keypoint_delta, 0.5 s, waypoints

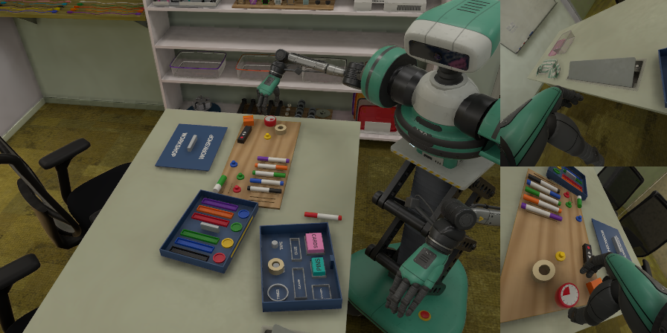R 18 1107 1754, 0 100 0, -71 0 -71, 64, tips 15 7 124, 24 86 125, 6 87 125, -10 40 66, -21 39 59. L 307 951 684, -1 100 0, 79 1 62, 96, tips 15 12 123, 21 -106 124, 4 -106 125, -13 -107 122, -28 -104 102. Base. Camera 1196, -4 63 78, 100 6 0

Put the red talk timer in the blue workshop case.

R499531499502500507499501498t500500500i500500500m500500500l500500500 L499500499502499502502501502 B500500500
